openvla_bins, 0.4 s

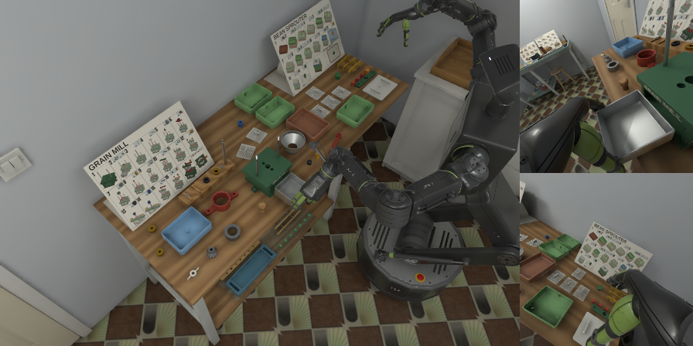R 541 -548 1585, -14 73 67, -80 -48 36, 96, tips 15 -12 123, 21 106 124, 4 106 125, -13 107 122, -28 104 102. L 163 86 1460, -18 44 88, 66 -61 44, 96, tips 13 10 124, 23 -103 124, 7 -102 126, -10 -43 56, -22 -42 51. Base. Camera 1287, -1 -59 -81

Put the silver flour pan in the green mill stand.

128 128 128 128 128 128 255 128 128 128 128 128 128 128 128 128 128 128 128 128 128 128 120 124 135 128 128 128 220 128 128 128 128 128 128 128 128 128 128 128 128 128 128 128 128 128 128
